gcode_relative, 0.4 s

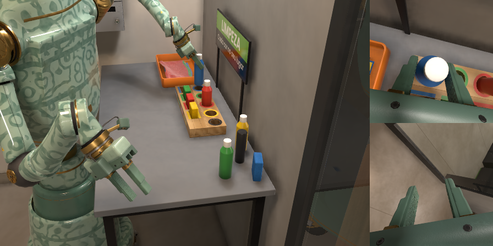R 511 -332 214, 64 0 -77, 77 -1 64, 41. L 357 548 153, 50 30 -81, 53 -85 1, 40. Base. Camera 824 -864 763, -30 80 -52, 94 35 0

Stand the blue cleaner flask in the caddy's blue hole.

T2 G91 G1 X0.6 Y-0.4 Z-8.2 A0.0 B0.0 C0.0 S35.6
